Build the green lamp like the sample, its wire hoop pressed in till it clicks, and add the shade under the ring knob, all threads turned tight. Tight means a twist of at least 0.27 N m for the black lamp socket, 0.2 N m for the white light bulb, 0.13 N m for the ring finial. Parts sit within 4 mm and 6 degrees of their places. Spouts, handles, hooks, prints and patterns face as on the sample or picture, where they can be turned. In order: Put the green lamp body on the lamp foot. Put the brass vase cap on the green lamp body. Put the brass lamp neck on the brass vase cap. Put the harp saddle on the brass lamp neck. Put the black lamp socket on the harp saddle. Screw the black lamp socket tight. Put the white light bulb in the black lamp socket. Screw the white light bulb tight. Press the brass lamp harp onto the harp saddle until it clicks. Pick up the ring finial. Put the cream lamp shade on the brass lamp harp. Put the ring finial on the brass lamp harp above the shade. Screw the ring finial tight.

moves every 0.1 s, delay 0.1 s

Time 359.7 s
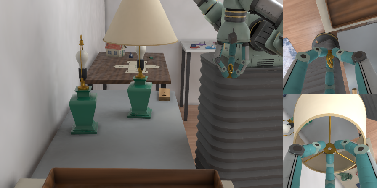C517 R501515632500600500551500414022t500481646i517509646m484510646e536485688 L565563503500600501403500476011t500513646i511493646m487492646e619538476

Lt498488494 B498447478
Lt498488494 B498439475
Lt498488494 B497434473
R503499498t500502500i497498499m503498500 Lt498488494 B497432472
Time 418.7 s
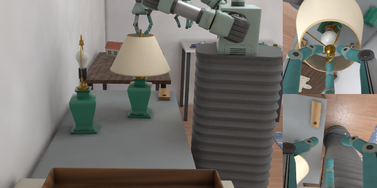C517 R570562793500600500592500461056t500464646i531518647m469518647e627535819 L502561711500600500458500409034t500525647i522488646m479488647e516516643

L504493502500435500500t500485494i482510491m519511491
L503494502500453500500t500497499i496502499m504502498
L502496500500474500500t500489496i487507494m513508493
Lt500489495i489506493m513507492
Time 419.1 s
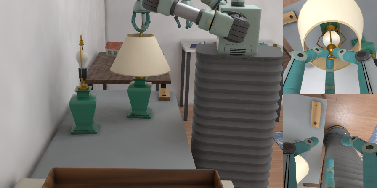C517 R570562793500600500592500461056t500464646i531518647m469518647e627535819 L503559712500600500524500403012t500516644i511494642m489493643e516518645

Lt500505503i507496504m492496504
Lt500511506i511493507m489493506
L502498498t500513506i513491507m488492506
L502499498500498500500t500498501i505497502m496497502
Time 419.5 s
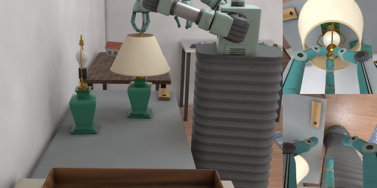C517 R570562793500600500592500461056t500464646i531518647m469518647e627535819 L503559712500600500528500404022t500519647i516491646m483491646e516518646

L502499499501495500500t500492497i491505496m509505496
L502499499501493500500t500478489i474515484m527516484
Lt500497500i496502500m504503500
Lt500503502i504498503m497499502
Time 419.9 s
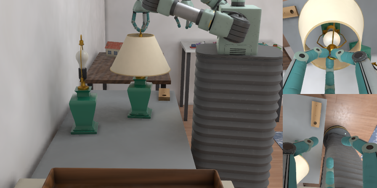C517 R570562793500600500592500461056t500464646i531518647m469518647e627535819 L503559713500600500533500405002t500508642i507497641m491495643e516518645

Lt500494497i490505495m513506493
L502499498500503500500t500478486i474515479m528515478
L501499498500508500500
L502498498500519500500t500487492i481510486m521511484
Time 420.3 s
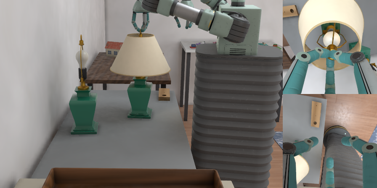C517 R570562793500600500592500461056t500464646i531518647m469518647e627535819 L503559713500600500532500405000t500505642i507497642m491497643e516519645

L503497497500534501500t500494497i488506493m514504492
L504497496500548501500t500498500i493503497m508502496
L503497495500555500500t500499500i495502498m507501497
L503497495500558500500t500501500i497501498m506500497
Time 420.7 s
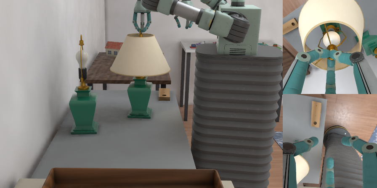C517 R570562793500600500592500461056t500464646i531518647m469518647e627535819 L503559712500600500494500400000t500506643i507496643m490498644e516517644

L502498495500558500500t500502501i499500500m504499499
L501498495500558500500t500503501i501499500m502498499
L501498495500558500500i501499501e501496499
L501499495500558500500t500503501i502499501m502498499
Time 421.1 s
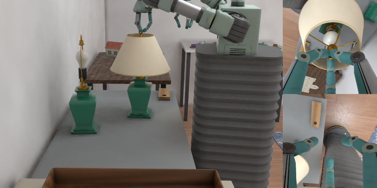C517 R570562793500600500592500461056t500464646i531518647m469518647e627535819 L503559711500600500434500425004t500509644i508496643m489496645e517514643

L500499495500559500500
L499499496500559500500
L499498496500559500500t500500501i499500500m504499499
L499498497500558500500t500498500i497501499m505500498
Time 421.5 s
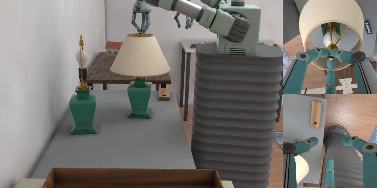C517 R570562793500600500592500461056t500464646i531518647m469518647e627535819 L503559710500600500402500481007t500511645i509495644m488496645e517512642

L498499497500558500500i498501499
L498499497500558500500m505500499
L498498498500557500500
L499498498500552500500t500501500i501499501m504499499
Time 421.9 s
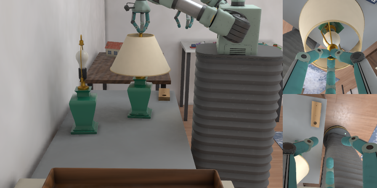C517 R570562793500600500592500461056t500464646i531518647m469518647e627535819 L502559709501600500411501545005t500510645i507496643m487496646e518509641

L500499499500544500500
L500499499500536500500
L501499500501528500500i501500501
L501499500501523500500
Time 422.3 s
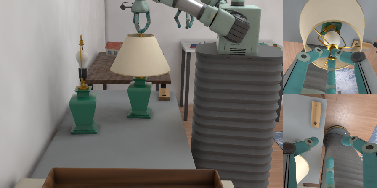C517 R570562793500600500592500461056t500464646i531518647m469518647e627535819 L501559710501600499443501582007t500510645i508495644m486497646e519507642

L501499499500521500500
L501499499500520500500
L501498499500520500500
L501499499500520500500
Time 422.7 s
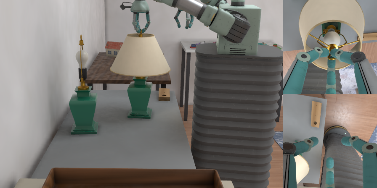C517 R569562793500600500592500461056t500464646i531518647m469518647e627535819 L500559710500600499464501593007t500510645i509495645m486496646e520507642

L502499499500520500500m505498499
L502499499500520500500
L502499500500520500500
L502499500500520500500
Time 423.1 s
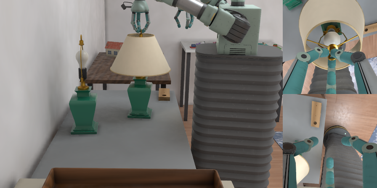C517 R570562793500600500592500461056t500464646i531518647m469518647e627535819 L500559710500600499486501599008t500510645i509495645m485497646e520506642

L502499500500520500500
L502499499500518500500t500501501i501499500m506498499
L502499499501515500500
L502499499501510500500
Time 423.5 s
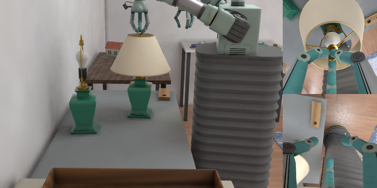C517 R570562793500600500592500461056t500464646i531518647m469518647e627535819 L500559711500600499508501600009t500509645i509495645m483497647e520506643

L502499498500506500500t500502501
Li501499501m507497499
Lt500503502m507496499
Li502499501
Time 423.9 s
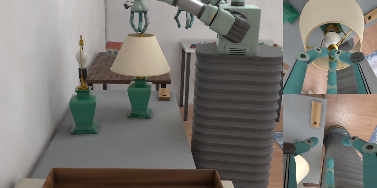C517 R570562793500600500592500461056t500464646i531518647m469518647e627535819 L500559711500600499515501599010t500509645i510494645m482497647e520506643

L503500498
Lm506496498
Lt500504501m506496499
L501499498
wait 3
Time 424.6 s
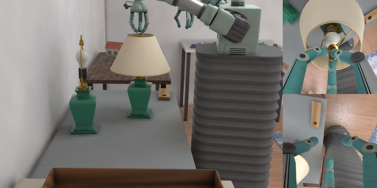C517 R570562793500600500592500461056t500464646i531518647m469518647e627535819 L500559711500600499515501599012t500509645i512493646m481497647e521505643

hold
L504499498500498500500
L504500498501496500500t500507502i503498500m503495499
Lt500513502i508496501m499493500
L504500498t500515502i509495501m497491500
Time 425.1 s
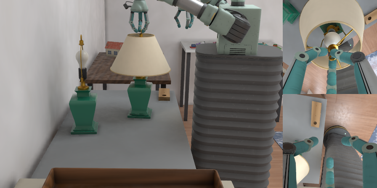C517 R570562793500600500592500461056t500464646i531518647m469518647e627535819 L500559711500600499512501599013t500510644i513492646m481496647e521505643

L506499500500498500500t500516503m496493500
L509499502500497500500t500514503m497496500
L509499503500491500500t500513503i502499500m499498500
L507500502500485500500t500512503
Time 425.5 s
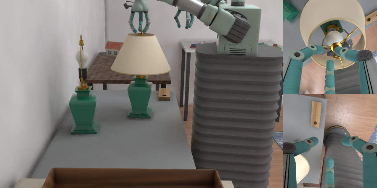C517 R569562793500600500592500461056t500464646i531518647m469518647e627535819 L501558710500600500510500600031t500521645i521488647m478488647e520505643

L504500500500479500500t500510502
L503500499499477499500t500508502
L502500498500476499500
L501500497500477500500t500500501i496502500m504503500
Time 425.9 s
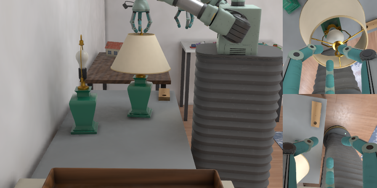C517 R570562793500600500592500461056t500464646i531518647m469518647e627535819 L501558711500600500488500599036t500528647i521488647m478487647e520506643

L500500496500477500500t500495500
L499499494500478500500t500493499
L499499494500483500500t500493499
Lt500496499i496502498m504502498
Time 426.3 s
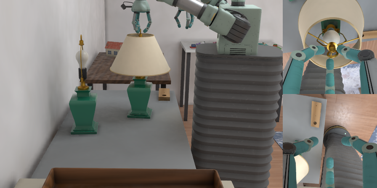C517 R570562793500600500592500461056t500464646i531518647m469518647e627535819 L501559710501600500463500593028t500524647i518490647m482490647e520506642

Lt500493497i491506495m510505495
Lt500498500i501500500m500499500
Lt500500501
hold
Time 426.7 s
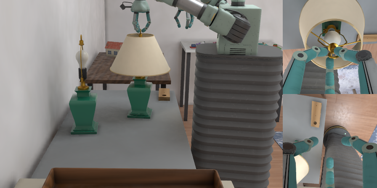C517 R570562793500600500592500461056t500464646i531518647m469518647e627535819 L501559710500600500458500591018t500519645i514492645m486492645e520506642

Lm497499501
hold
L501499499
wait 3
L502500499500489500500t500496500i496502500m504502500
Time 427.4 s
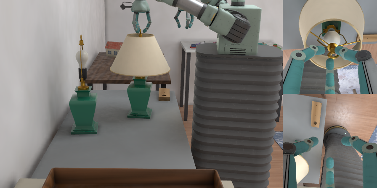C517 R570562793500600500592500461056t500464646i531518647m469518647e627535819 L501559710500600500458500591025t500521647i518490647m482490647e520506642

L501501499500480500500t500495500
L501501499500480500500t500495500i495502500m504502500
Lt500496499i495503498m505503498
Lt500487494i484509491m516509491
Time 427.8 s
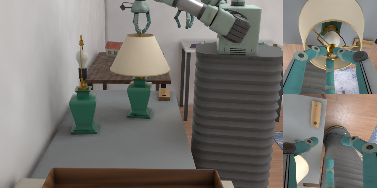C517 R570562793500600500592500461056t500464646i531518647m469518647e627535819 L501559710500600500443501582016t500516647i514492647m486492647e520507642

Lt500496498i495503497m505503497
L501499499500504500500t500491496i489506494m511506494
L501498499501510501500t500494497i488506493m512506493
L500498500501517501500t500496498i491504495m509504495
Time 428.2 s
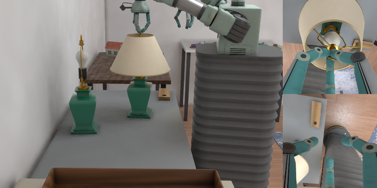C517 R570562793500600500592500461056t500464646i531518647m469518647e627535819 L501560710501600500443501582002t500507643i508496644m491496644e519507642

L500498500501522500500t500499499i493503496m507503496
L500498500500523500500t500501500i495502498m506502497
L500498500500523500500i497502499m505501498
L500498500500522500500t500501501i497501499
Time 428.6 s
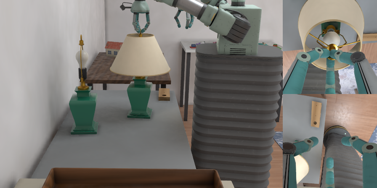C517 R570562793500600500592500461056t500464646i531518647m469518647e627535819 L500560710500600500464500593002t500508643i507496644m490496644e520507642

L500499500500521500500
L501499500500520500500
L501499500500520500500t500501500i499500499m506501497
L501499500500520500500t500502501i501500500m505500498
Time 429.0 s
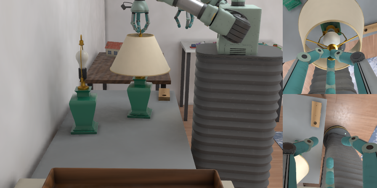C517 R570562793500600500592500461056t500464646i531518647m469518647e627535819 L500559711500600500487500599004t500508644i507496644m487495645e520506643

L501499500500520500500t500503501i501499500
L502499500500520501500t500502501i499500500m507501498
L502499500500520501500t500501500i497502498m511502496
L503499500500521500500t500499499i495503497m513502495
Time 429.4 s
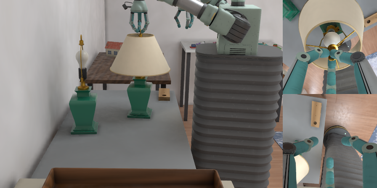C517 R569562793500600500592500461056t500464646i531518647m469518647e627535819 L499559711500600500509500600007t500508644i508495644m484496646e521506643

L503500500500521500500
L503500500500520500500
L503500500500519500500t500498499i495503497m516502493
L503499500500514500500m517502493
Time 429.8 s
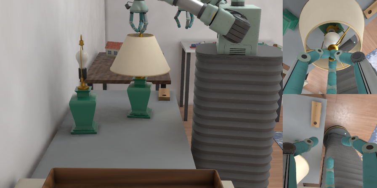C517 R569562793500600500592500461056t500464646i531518647m469518647e627535819 L499559711500600500531500595006t500507643i506496643m483497646e521505644

Lt500498499i494504497
Li495504497
L503499498m518502493
hold
Lt500499500i496503498m517501494
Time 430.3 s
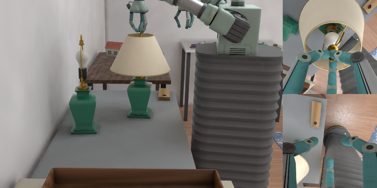C517 R569562793500600500592500461056t500464646i531518647m469518647e627535819 L499559712500600500540500592005t500507643i505496643m482498646e521505644

Li497503498m516501494
hold
L503500498500498500500t500501501i499502499m512503495
L503500498500495500500t500507502i505499501m506500498
L503499498500492500500t500513503i511495503m499495500
L503499498500490500500t500515503i513494503m497494500
L503499499500491500500t500516504m497493500
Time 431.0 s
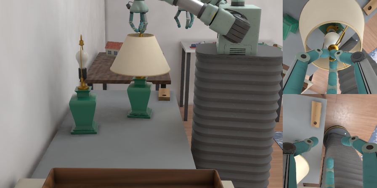C517 R569562793500600500592500461056t500464646i531518647m469518647e627535819 L499559711500600500536500593010t500509643i510494644m481498646e521505644

Lt500516504i505497501m499493500
Lt500513503m501494500
Lt500505501m502497500
Lt500498500
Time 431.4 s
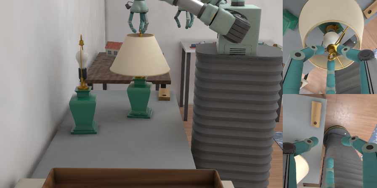C517 R570563793500600500592500461056t500464646i531518647m469518647e627535819 L500559712500600500529500596032t500526647i519489647m479490646e521505644

Lt500495499
hold
Lt500497500
L502495499
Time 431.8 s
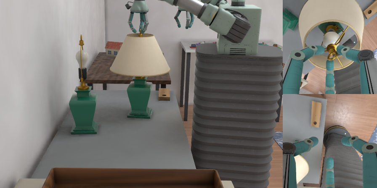C517 R570562793500600500592500461056t500464646i531518647m469518647e627535819 L500559711500600500529500596030t500524647i519489647m481489646e521505644

L502488499
L503478493t500509500i508495500m492496500
L504469483t500515500i514492500m487492500
L508465468
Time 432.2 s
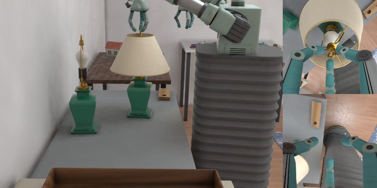C517 R570562793500600500592500461056t500464646i531518647m469518647e627535819 L500557711500600500529500596032t500524647i520488647m479488646e522503644

L512466452501500500500e502482456
L514471443
L513476442
L511481451m499500500
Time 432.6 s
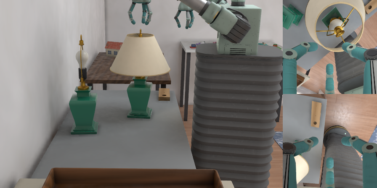C517 R570562793500600500592500461056t500464646i531518647m469518647e627535819 L503546699500600500528500596059t500537647i533481647m468481646e523497631

L509486465
L507491479
hold
L502497495
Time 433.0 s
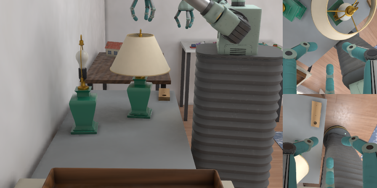C517 R570562793500600500592500461056t500464646i531518647m469518647e627535819 L505541685500600501529499596059t500537647i533481647m467481646e525494618

hold
hold
hold
hold
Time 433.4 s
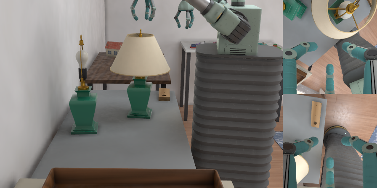C517 R570562793500600500592500461056t500464646i531518647m469518647e627535819 L506540685500600500528500596060t500537647i533481647m467481646e525493617

hold
hold
hold
hold
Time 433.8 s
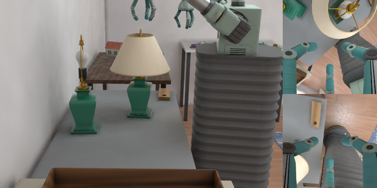C517 R570562793500600500592500461056t500464646i531518647m469518647e627535819 L506540685500600500528500596060t500537647i533481647m467481646e525493617

hold
hold
hold
hold
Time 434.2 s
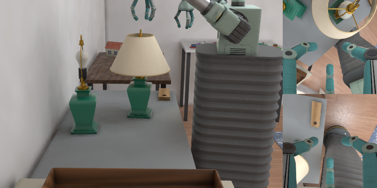C517 R570562793500600500592500461056t500464646i531518647m469518647e627535819 L506540685500600500528500596060t500537647i533481647m467481646e525493617

done
